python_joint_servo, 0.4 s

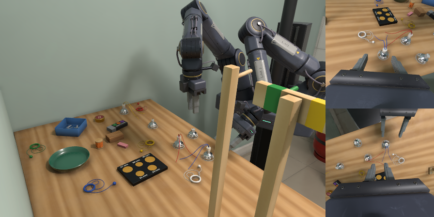R joints -1 43 25 77 -33 77 -121, 524 -105 211, -8 4 -100, 44 90 0, 25. L joints -69 78 -57 128 -29 -55 52, 460 -4 71, 63 -40 -66, -54 -84 0, 70. Torso joints 533. Base. Camera 1238 375 606, -68 -60 -42, -66 75 0
right.servo_j([-0.011, 0.751, 0.439, 1.341, -0.569, 1.345, -2.105])
right.gripper.move(0.025)
left.servo_j([-1.201, 1.365, -1.002, 2.226, -0.510, -0.953, 0.914])
left.gripper.move(0.070)
torso.move(0.533)
base.move(0.000, 0.000, 0.000)

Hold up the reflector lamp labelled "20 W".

right.servo_j([-0.089, 0.760, 0.441, 1.373, -0.644, 1.292, -2.090])
left.servo_j([-1.118, 1.494, -0.962, 2.213, -0.412, -1.221, 0.780])
torso.move(0.534)
